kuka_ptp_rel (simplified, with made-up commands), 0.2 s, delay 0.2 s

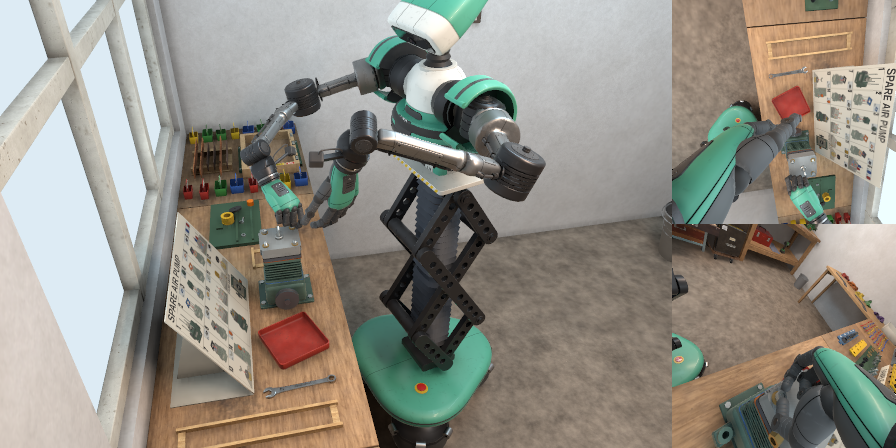R joints 77 20 -84 72 111 -68 -66, 470 40 198, 0 1 -100, -33 94 1, 2, tips 17 34 106, 20 58 108, 6 45 63, -10 43 56, -22 41 51. L joints 95 71 -72 90 -69 91 -49, 501 302 450, 32 -85 -41, 8 -41 91, 10, tips 69 -88 87, 29 -109 120, 5 -116 127, -18 -110 121, -41 -93 104. Torso joints 381. Base. Camera 838 1257 1057, -31 -77 -56, -91 40 -4

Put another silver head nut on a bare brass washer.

R: PTP_REL {A1 1.06, A2 3.37, A3 -2.40, A4 6.77, A5 -7.34, A6 7.33, A7 17.04}
R: GRIP(0.0)
R: SET_index({index_x -0.8, index_y -1.1, index_z -1.0})
L: PTP_REL {A1 -0.05, A2 -0.03, A3 -0.02, A4 -0.20, A5 0.02, A6 0.01, A7 -0.17}
L: GRIP(9.7)
